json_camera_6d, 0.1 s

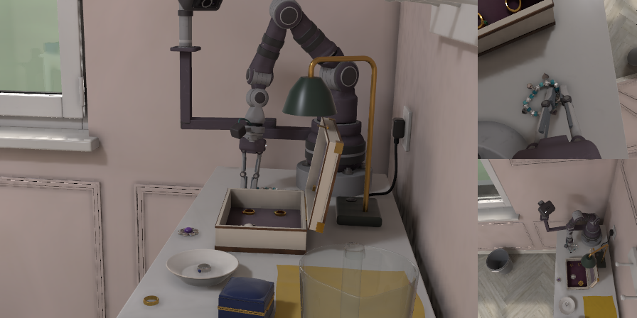R 21 57 1356, -9 99 7, -98 -10 16, 9. Camera 405, 1 -97 -24
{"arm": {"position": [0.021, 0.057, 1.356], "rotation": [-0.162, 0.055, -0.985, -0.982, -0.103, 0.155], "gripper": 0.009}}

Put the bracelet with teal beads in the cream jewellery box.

{"arm": {"position": [0.023, 0.031, 1.348], "rotation": [-0.153, 0.056, -0.987, -0.984, -0.101, 0.147], "gripper": 0.000}}
